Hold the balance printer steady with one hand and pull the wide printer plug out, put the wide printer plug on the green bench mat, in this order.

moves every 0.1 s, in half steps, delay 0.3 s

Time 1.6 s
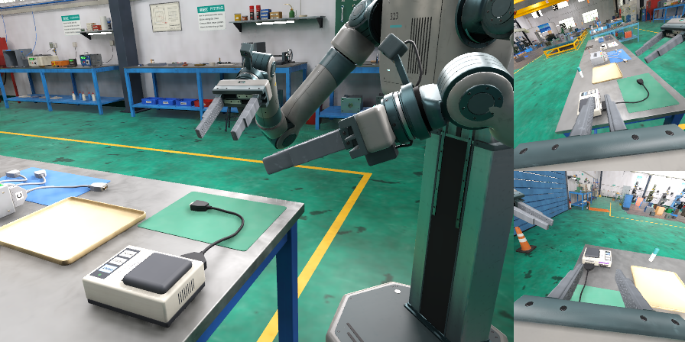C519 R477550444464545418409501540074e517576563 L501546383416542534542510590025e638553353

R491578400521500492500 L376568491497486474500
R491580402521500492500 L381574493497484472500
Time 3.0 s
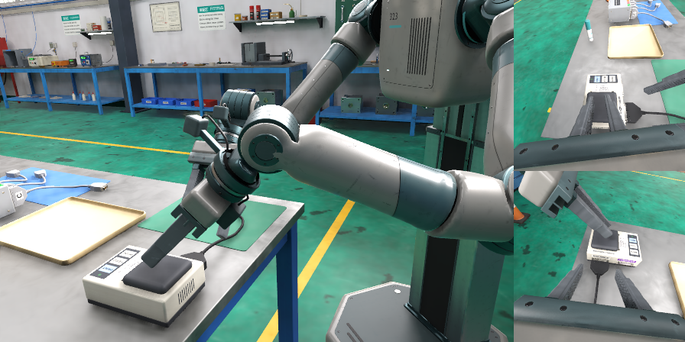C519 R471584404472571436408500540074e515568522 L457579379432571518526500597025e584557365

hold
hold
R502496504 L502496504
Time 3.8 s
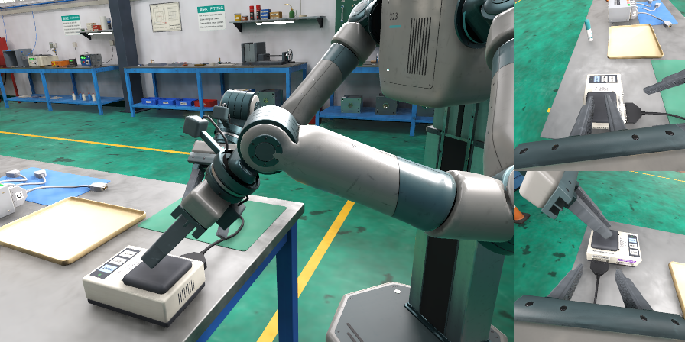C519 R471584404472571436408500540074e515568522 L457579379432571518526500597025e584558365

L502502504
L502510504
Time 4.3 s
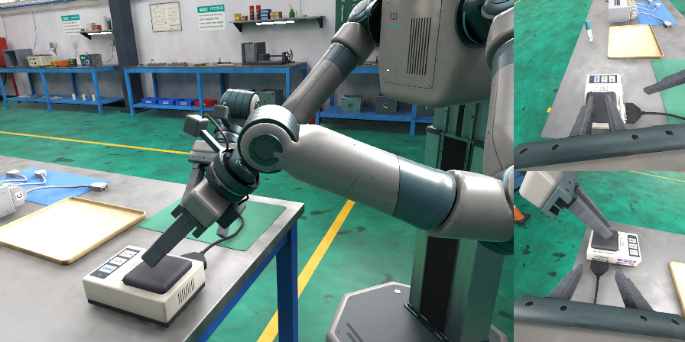C519 R471584404472571436408500540074e515568522 L457579379432571518526500597025e584557365

L500518502
L502512502
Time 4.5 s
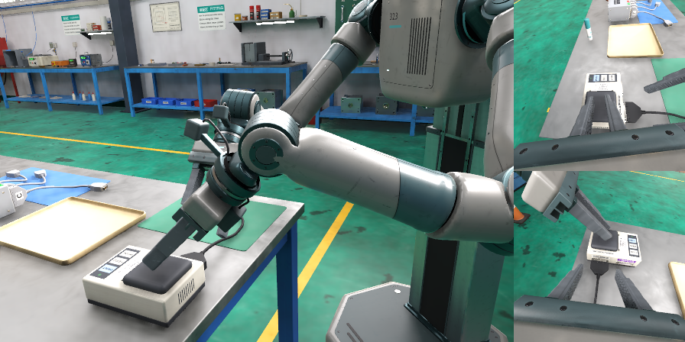C519 R471583404472571436408500540074e515568522 L457580379432571518526500597025e584558365

hold
hold
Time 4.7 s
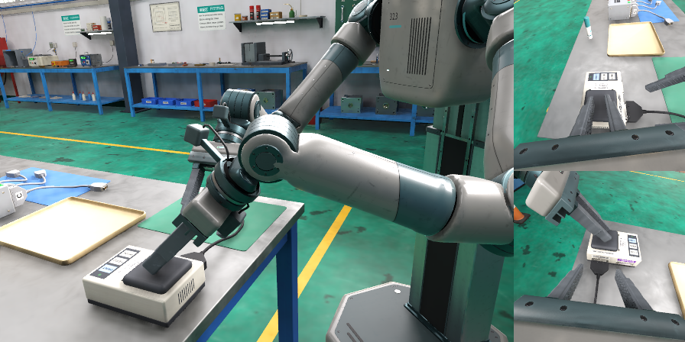C519 R471583404472571436408500540074e515568522 L457582379432571518526500597025e585559366

R500502500
R495510492 L502514502
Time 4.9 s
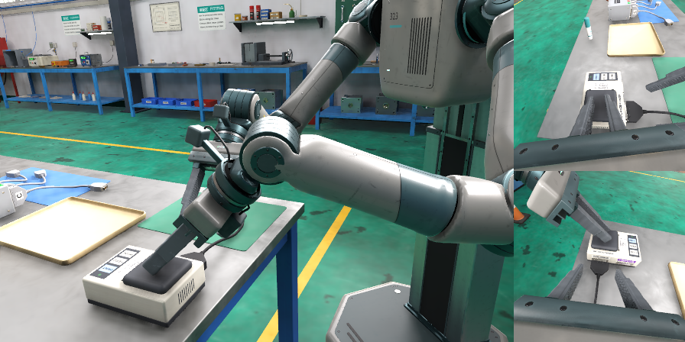C519 R471583404472571436408500540074e515568522 L457582379431570518526500597025e585559366

R490522483 L502516502
R485534471 L502520504
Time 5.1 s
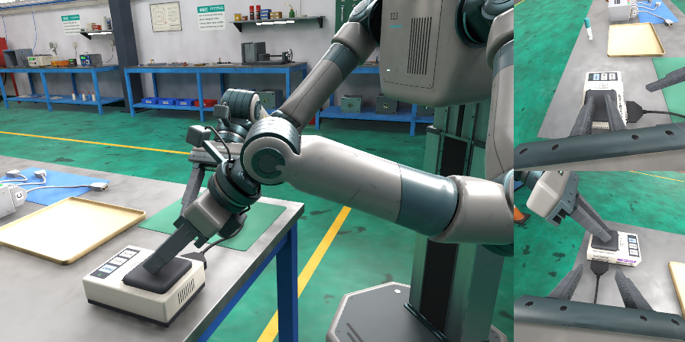C519 R471583404472571436408500540074e515568522 L457582379431570518526500597025e585559366

R482544464 L502524504
R482544462 L502528504
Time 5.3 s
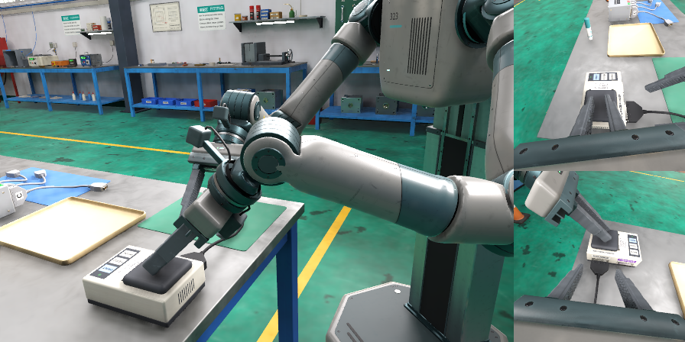C519 R471584403472571436408500540074e515568522 L457582379431570518526500597025e585559366

R484540467 L502534504
R489528475 L502536502
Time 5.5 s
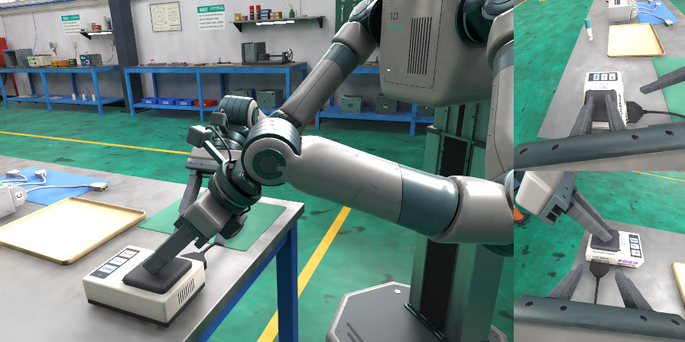C519 R470587401472571436408500540074e515567521 L457582379430569518526500597025e585559366

R490520485500500500500 L504540504
R493510491
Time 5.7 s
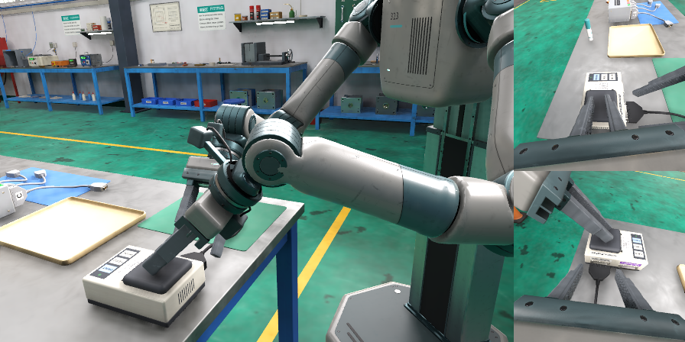C519 R468591397472571436408500540074e516566517 L457582379430569519526500597025e585560366

hold
hold
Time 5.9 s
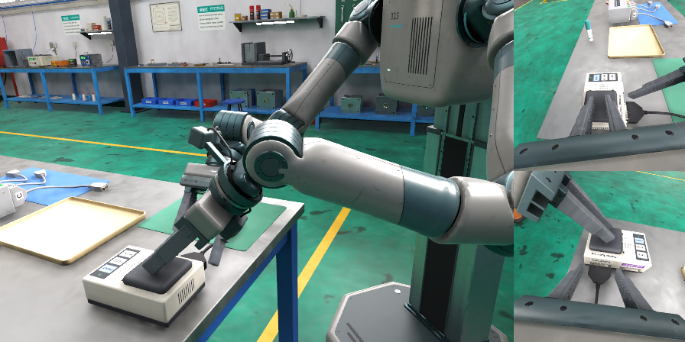C519 R467593396472571436408500540074e517566516 L457582379429568519526500597025e585560366

hold
R500500500
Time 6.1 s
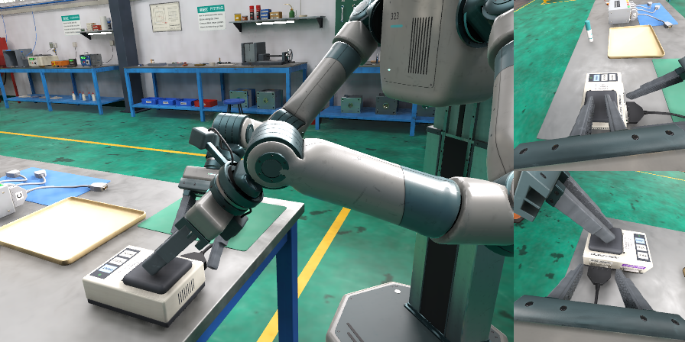C519 R467594395472571436408500540074e517565515 L457582379429568519526500597025e586560366

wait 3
R498502498
hold
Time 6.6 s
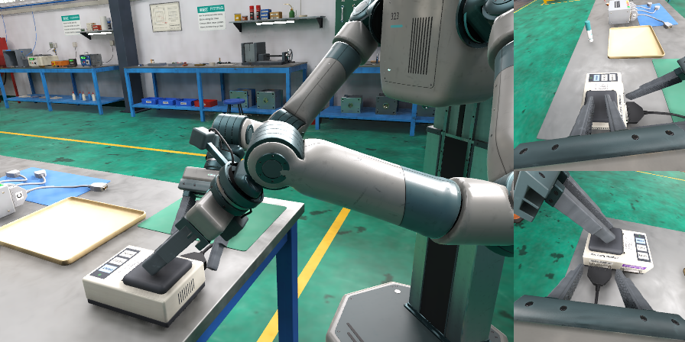C519 R467594395472571436408500540074e517565515 L457582379429568519526500597025e586560366

hold
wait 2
R498500500500500500460
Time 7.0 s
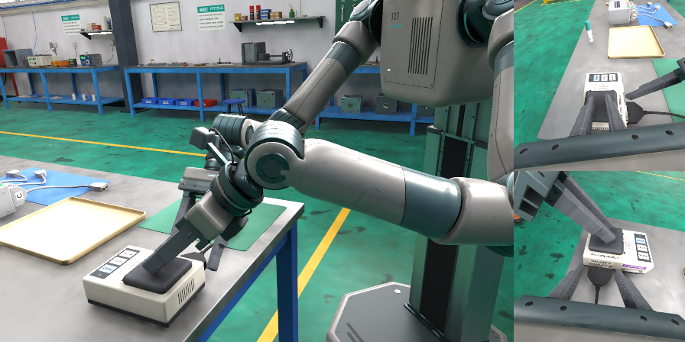C519 R467594395472571436408500540074e517565515 L457582379429568519526500597025e586560366

R498500500500500500460
R498500500500500500460
R500500500500500500490
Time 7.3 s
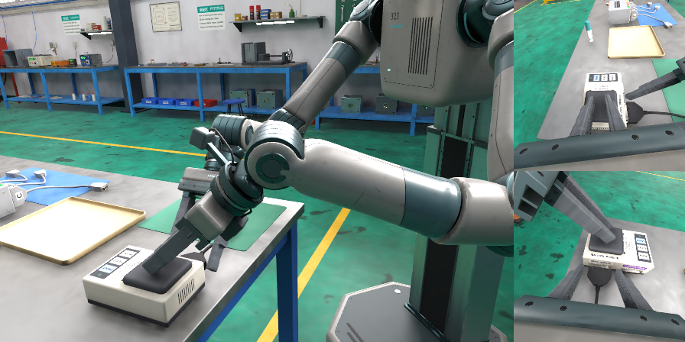C519 R467594395472571436408500540074e517565515 L457582379429568519526500597025e586560366

R500500502500500500490
R503500506500500500490
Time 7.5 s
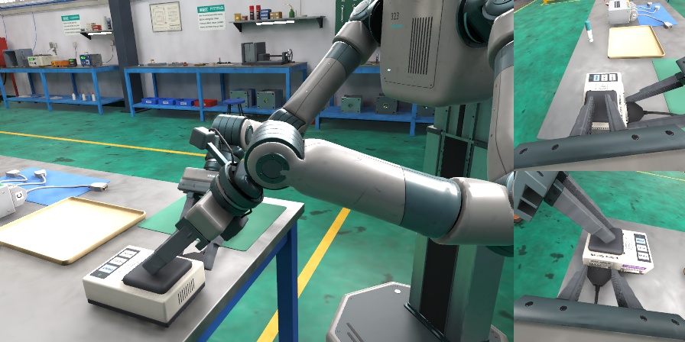C519 R467594395472571436408500540052e517565515 L457582379429568519526500597025e586560366

R505500510
R505500513
R508500519 L504540504
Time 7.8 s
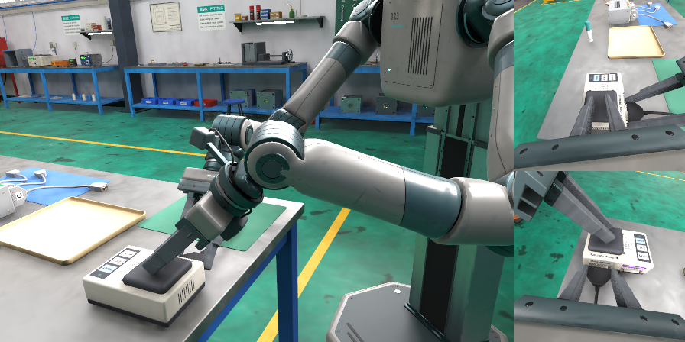C519 R467594395472571436408500540052e517565515 L457582379429568519526500597025e586560366

R511500523
R513500527
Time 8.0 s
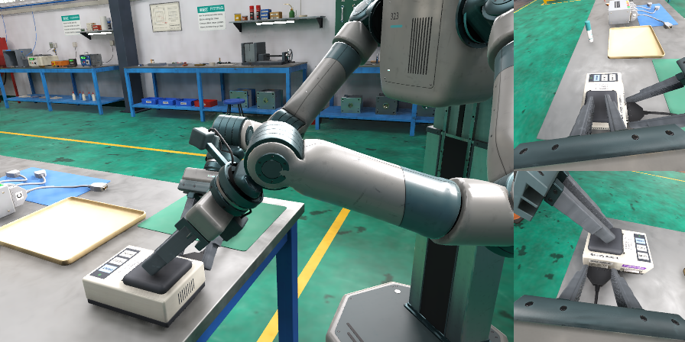C519 R467594395471571435408500540052e517566515 L456582379429568519526500597025e586560366

R513500531 L507542505
R513500531
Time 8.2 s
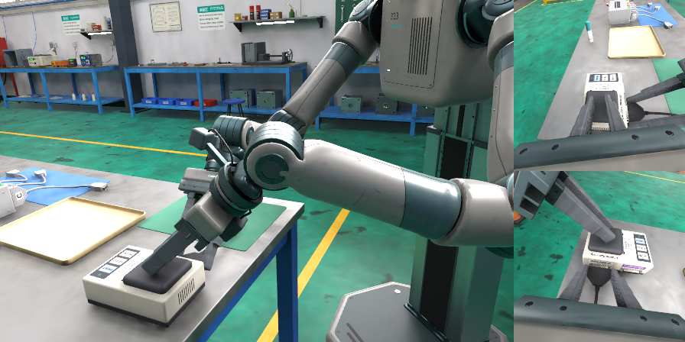C519 R467594395471570435409499540052e517566516 L456582379429568519526500597025e586560366

R509500523
R506502515 L504542502
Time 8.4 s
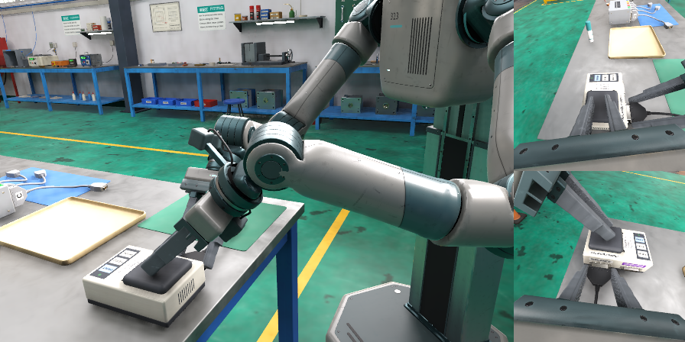C519 R468594398471571435409500540052e517568518 L456582379429568519526500597025e586560366

hold
R501502506
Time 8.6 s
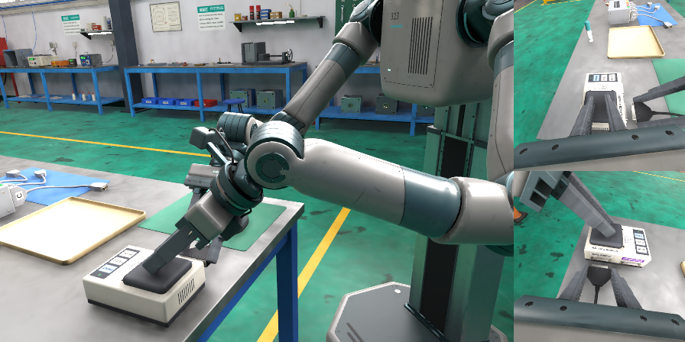C519 R469594400471571436408500540052e517568520 L456582379429568519526500597025e586560366

hold
hold
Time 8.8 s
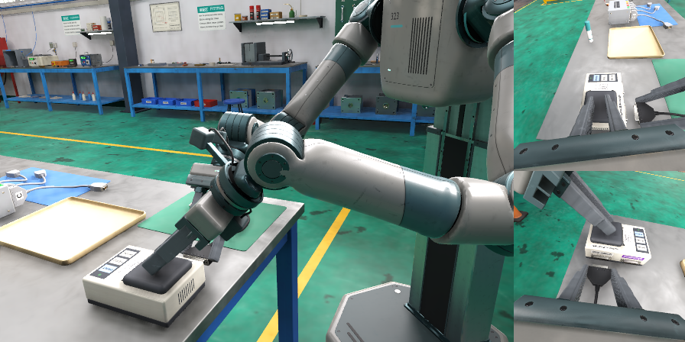C519 R470594401472571436408500540052e517569520 L456582379429568519526500597025e586560366

hold
hold
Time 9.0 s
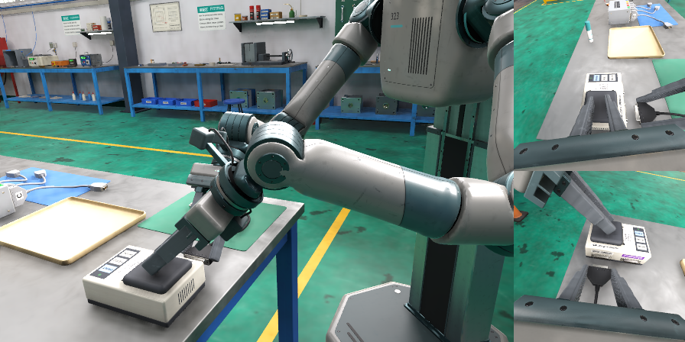C519 R470594401472571436408500540052e517569521 L456582379429568519526500597025e586560366

R498500500
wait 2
R506498521500506500500 L506526503
R519498546500514500500 L506510503
R535498581500526498500 L508480501
R547496603500534500500e538556570 L512446501
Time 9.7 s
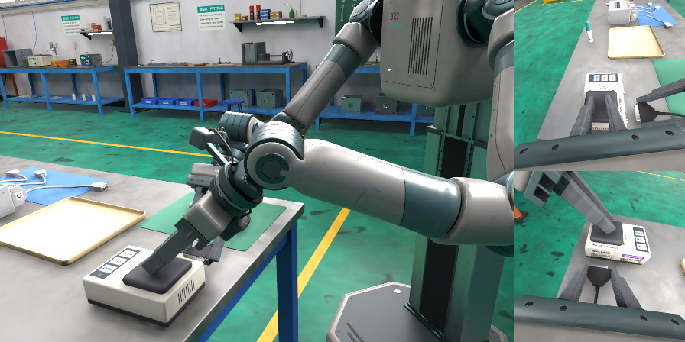C519 R470594401472571436408500540052e517569521 L456582379429568519526500597025e586560366

R553496617500538500500e491522600 L520414498
R557496621500538500500e429464620 L528392497
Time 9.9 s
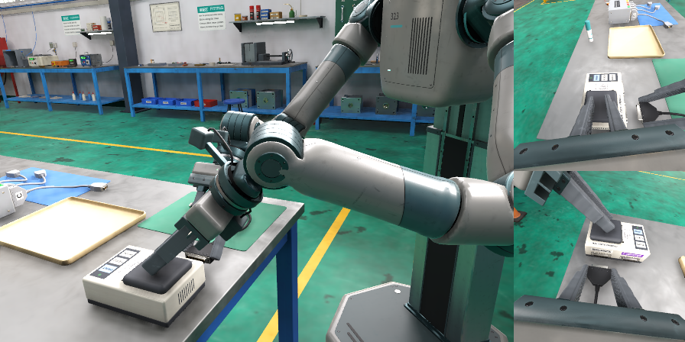C519 R470595403470571437409500542052e518571523 L457582379430568519526500597025e585560366

R550506607500534500500e388418615 L536404496
R540520586500528498500e383396587 L534418494
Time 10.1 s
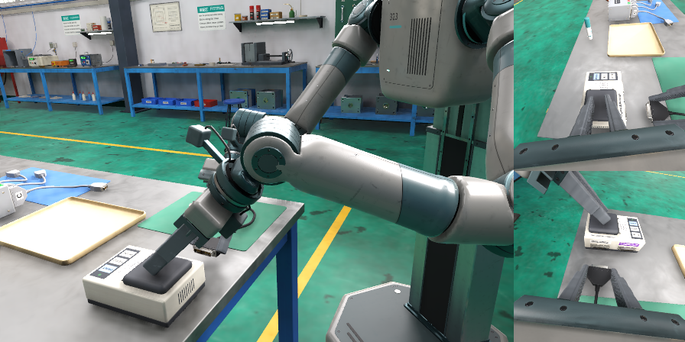C519 R473595410465571439413500550052e521576528 L457581379431570519526500597025e585558365

R522526558e411412552 L529442493
R512524533e445440526 L523456493
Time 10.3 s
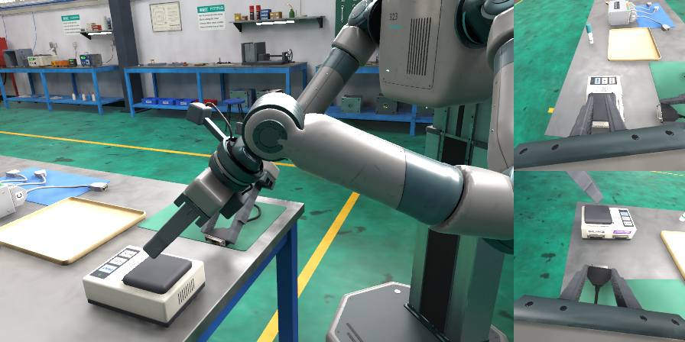C519 R479594422457571444421500561052e514572542 L460570378431571518526500597025e585553361

R504514518502504498500e471466511 L516474498
Re488484503
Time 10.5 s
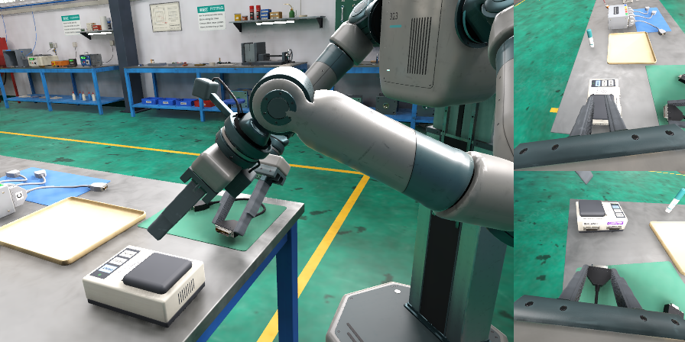C519 R482595427453570447425500566052e509568545 L462565378432571518526500597025e585552360

hold
hold
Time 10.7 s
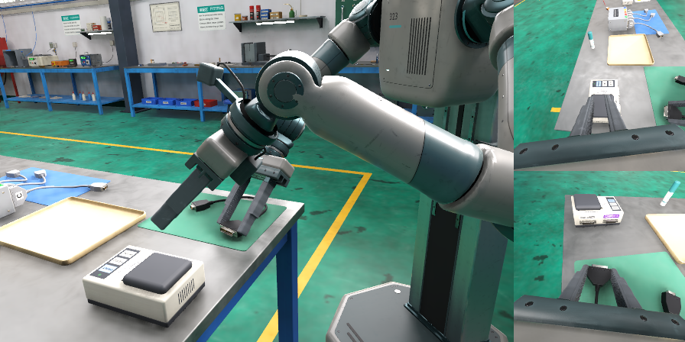C519 R483597430452571448427500568052e503562549 L464561377432571518526500597025e586550358

hold
hold
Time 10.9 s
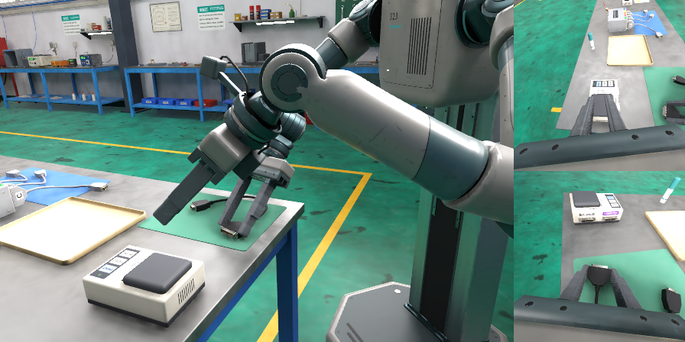C519 R483598431452571449427500569052e502561549 L464560377432571518526500597025e587550358

hold
hold
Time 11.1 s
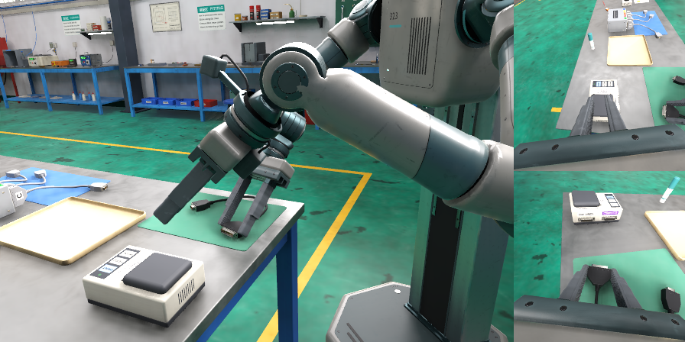C519 R483598431452571449428500569052e502561549 L464560377432571518526500597025e587550358

R504498502
hold
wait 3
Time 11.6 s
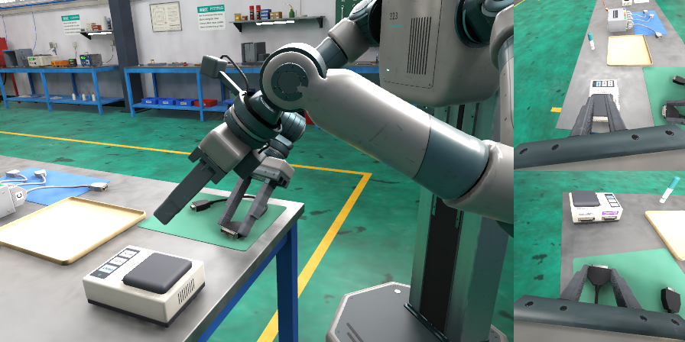C519 R483598431452571449428500569052e502561549 L464560377432571518526500597025e587550358

R502498504500500500526
hold
hold
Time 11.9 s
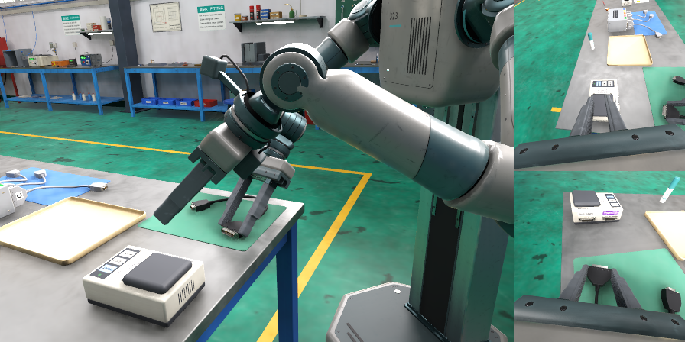C519 R483598431452571449427500569052e502561549 L465560377432571518526500597025e587550358

hold
R502492504
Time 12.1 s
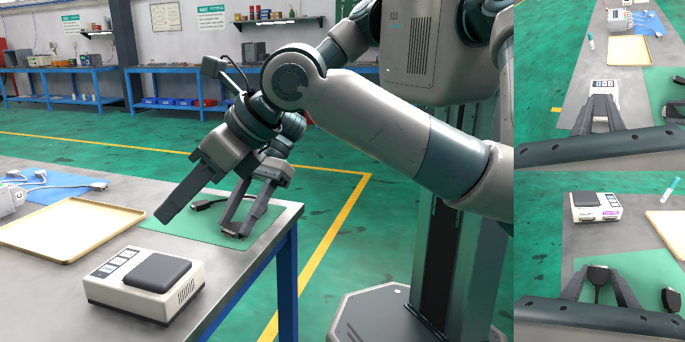C519 R483598431452571449427500569078e502561549 L465560377432571518526500597025e587550358

R505474506
R509448511
R518418520
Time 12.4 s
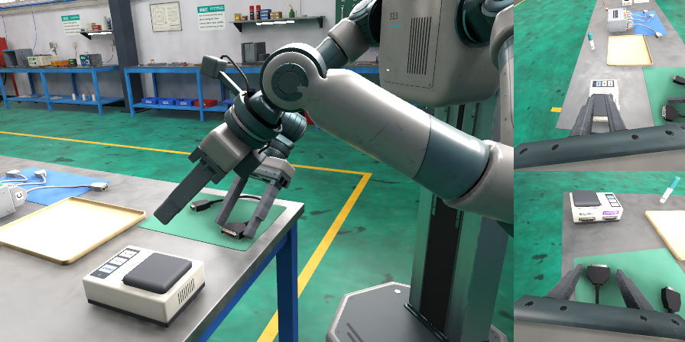C519 R483598431452571449427500569078e502561549 L465560377432571518526500597025e587550358

R525398527e470460499
R527396529
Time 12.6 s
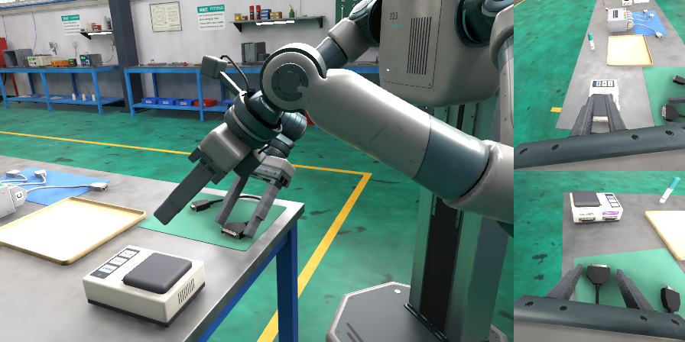C519 R483597431452571449427500569078e502561549 L465560377432571518526500597025e587550358

R525408527
R520432522
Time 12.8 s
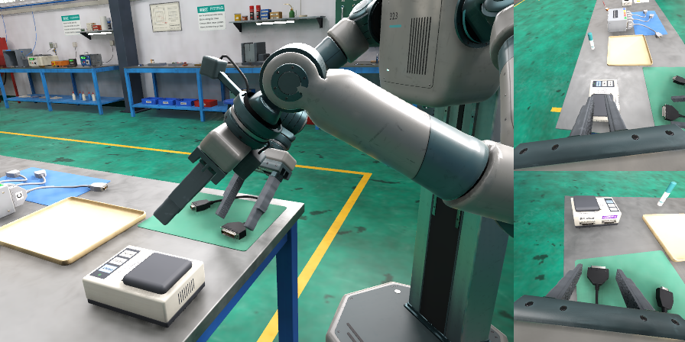C519 R485590433452571449427500569078e500557549 L464560377432571518526500597025e587550358

R514454517
R509474511
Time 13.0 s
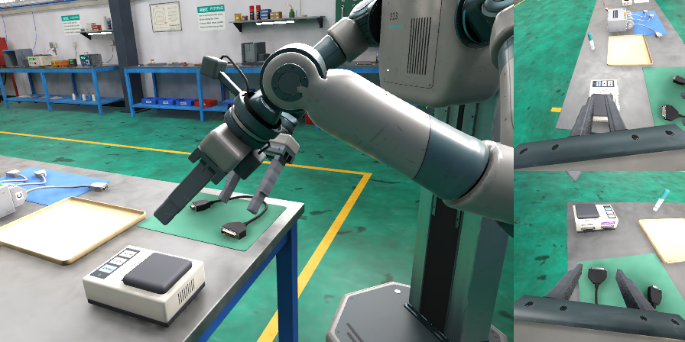C519 R486583435452571449427500569078e498556549 L465560377432571518526500597025e587550358

hold
hold
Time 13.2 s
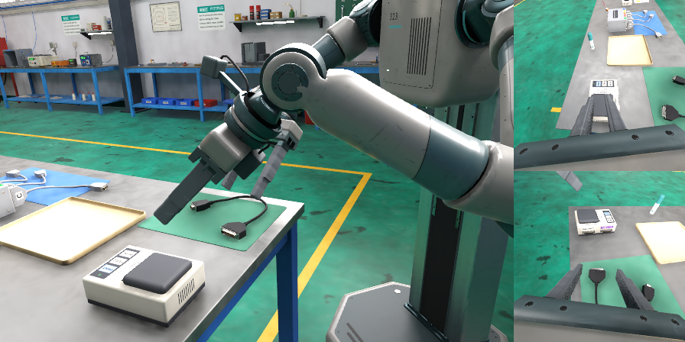C519 R488577436452571449427500569078e497553548 L465560377432571518526500597025e587550358

hold
hold
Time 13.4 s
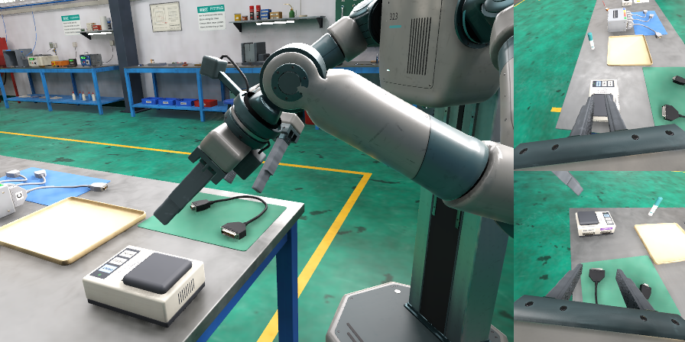C519 R489574437452571449427500569078e496552548 L465560377432571518526500597025e587550358

hold
hold
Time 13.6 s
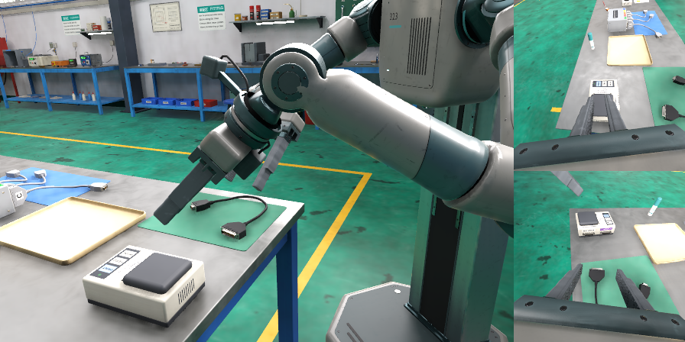C519 R489574438452571449427500569078e496552548 L464560377432571518526500597025e587550358

hold
hold
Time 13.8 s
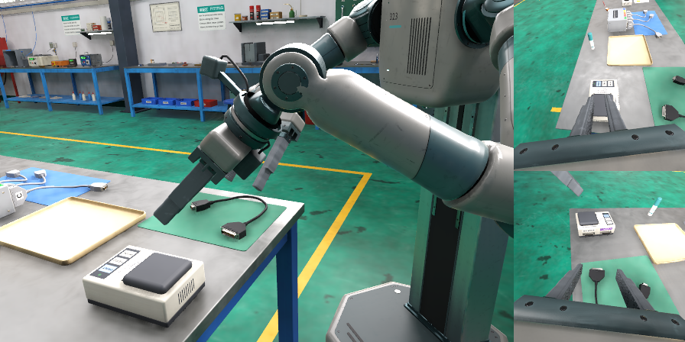C519 R489574437452571449427500569078e496552548 L464560377432571518526500597025e587550358

hold
hold
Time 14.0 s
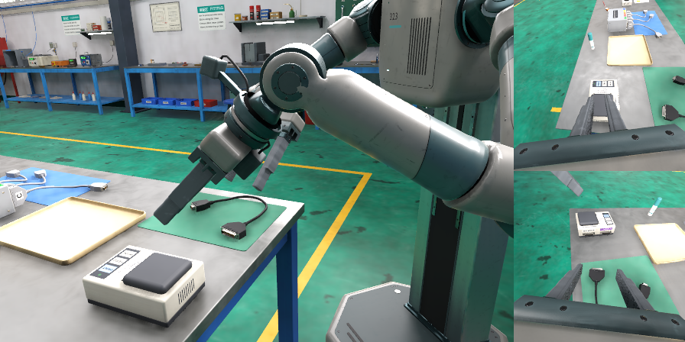C519 R489574437452571449427500569078e496552548 L465560377432571518526500597025e587550358

hold
hold
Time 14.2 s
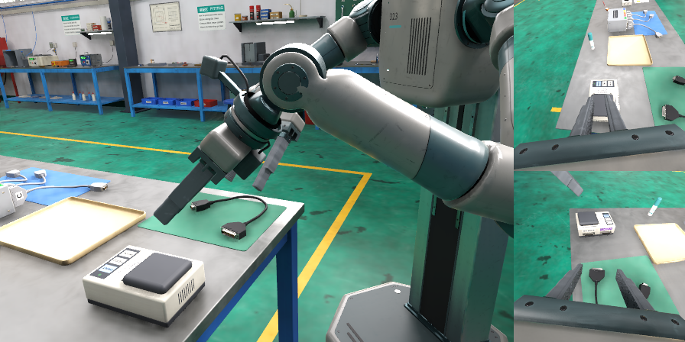C519 R489574437452571449427500569078e496552548 L465560377432571518526500597025e587550358

done
